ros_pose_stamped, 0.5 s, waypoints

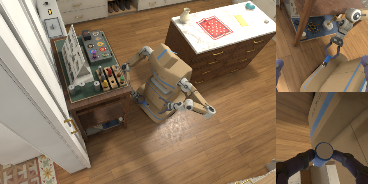R 302 -26 307, -39 60 -70, -91 -35 20, 24, tips 0 -18 145, 0 23 146. L 354 221 647, 26 -69 -67, -61 -66 45, 126, tips 0 75 146, 0 -74 147. Base. Camera 1156 627 2224, -40 -35 -85, -75 65 8
right_pose: {position: {x: 0.3015, y: -0.0264, z: 0.3074}, orientation: {x: -0.738, y: 0.553, z: 0.364, w: 0.134}}
right_gripper: {position: 0.0239}
right_thumb: {thumb_x: 0.0000, thumb_y: -0.0179, thumb_z: 0.1450}
right_index: {index_x: 0.0000, index_y: 0.0226, index_z: 0.1459}
left_pose: {position: {x: 0.3541, y: 0.2212, z: 0.6474}, orientation: {x: 0.877, y: -0.258, z: 0.241, w: 0.325}}
left_gripper: {position: 0.1261}
left_thumb: {thumb_x: 0.0000, thumb_y: 0.0746, thumb_z: 0.1460}
left_index: {index_x: 0.0000, index_y: -0.0741, index_z: 0.1465}
base: {forward: 0.0000, left: 0.0000, turn_left: 0.000}

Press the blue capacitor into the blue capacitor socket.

right_pose: {position: {x: 0.3091, y: -0.0205, z: 0.3106}, orientation: {x: -0.603, y: 0.678, z: 0.396, w: 0.141}}
right_gripper: {position: 0.0091}
right_thumb: {thumb_x: 0.0000, thumb_y: 0.0145, thumb_z: 0.1258}
right_index: {index_x: 0.0000, index_y: -0.0258, index_z: 0.1159}
left_pose: {position: {x: 0.3540, y: 0.2212, z: 0.6474}, orientation: {x: 0.878, y: -0.258, z: 0.241, w: 0.325}}
